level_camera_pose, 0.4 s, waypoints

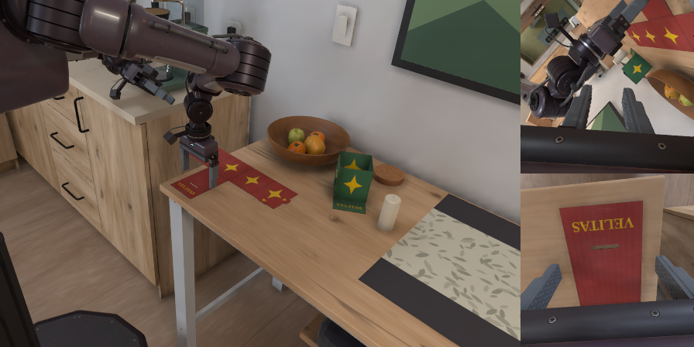R -128 667 999, 0 100 0, -72 0 69, 110. L -235 497 1131, 78 27 -57, 32 61 72, 35. Base. Camera 1515, 4 55 84, 100 -7 0
R468667500500600500428500569110 L441624533578527443532561572035 B500500500

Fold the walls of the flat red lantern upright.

R468671500500600500428500569110
